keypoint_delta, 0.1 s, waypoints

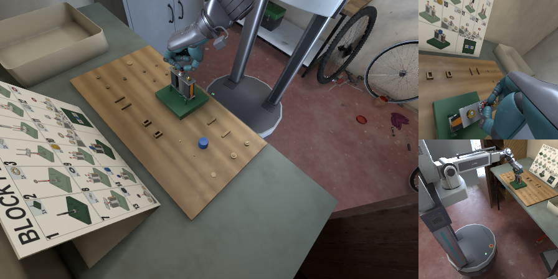R -37 387 451, 0 100 -1, -99 0 12, 0, tips 18 37 104, 19 58 103, 6 34 81, -9 31 73, -18 31 65. Base. Camera 1325, 9 86 50, 99 -11 0

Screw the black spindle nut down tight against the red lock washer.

R500501500500501493503501505t500502498i500498499m500500500r500500499l501500501 B500500500
